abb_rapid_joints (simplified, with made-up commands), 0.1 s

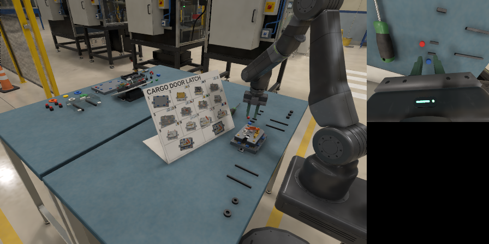R joints 30 38 97 0 45 46, 414 -277 43, 0 0 -100, -97 -24 0, 27. Torso joints 487. Base. Camera 174 696 553, 49 -71 -52, -82 -58 2
MoveAbsJ [29.8,37.9,97.3,0.3,44.6,46.3], v10, fine, tool0;
g_MoveTo 27.1;
Set_torso [487.0];
Set_base [0.0,0.0,0.0];

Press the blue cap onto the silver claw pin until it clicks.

MoveAbsJ [29.7,37.7,97.5,0.3,44.5,46.2], v10, fine, tool0;
Set_base [0.0,-0.1,0.0];
